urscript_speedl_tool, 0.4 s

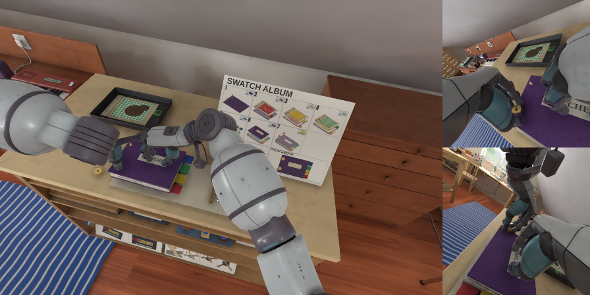R -160 573 415, -29 96 7, -93 -29 24, 25, tips 21 35 153, 30 81 154, 6 81 154. L -287 579 404, -1 100 1, 57 1 -82, 17, tips 21 -39 153, 34 -75 154, 9 -76 154. Base. Camera 672, 6 77 64, 100 -7 0

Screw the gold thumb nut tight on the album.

speedl(in_tool([0.000, 0.000, 0.000, 0.00, 0.00, 0.00]), a=5) # right
rq_move(189) # right
set_thumb([-0.003, -0.002, 0.000]) # right
set_index([0.000, 0.000, 0.000]) # right
set_middle([0.000, 0.000, 0.000]) # right
speedl(in_tool([-0.001, -0.003, 0.002, -0.02, -0.01, 1.33]), a=5) # left
rq_move(252) # left
set_thumb([0.002, -0.012, -0.003]) # left
set_index([-0.002, 0.007, -0.004]) # left
set_middle([0.000, 0.008, -0.003]) # left
set_base([0.000, 0.000, 0.000])
